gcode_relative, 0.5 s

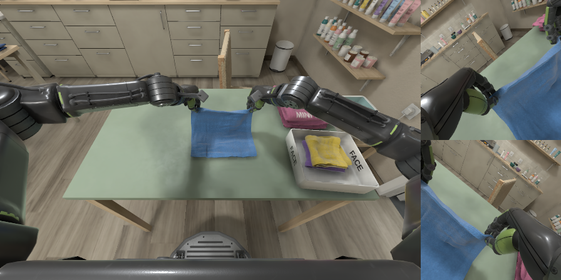R 571 -159 111, 18 15 -97, 96 19 20, 0, tips 15 43 123, 21 57 126, 4 56 125, -12 51 122, -28 53 110. L 571 54 112, 17 -15 -97, -95 24 -20, 1, tips 18 -42 123, 20 -59 125, 4 -57 124, -12 -53 122, -27 -55 109. Base. Head 0 52. Camera 98 -1 523, 61 0 -79, 0 -100 0

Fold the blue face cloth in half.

T1 G91 G1 X41.0 Y-1.1 Z-35.2
T2 G91 G1 X42.7 Y-0.6 Z-35.7 A0.0 B0.0 C0.0 S0.0
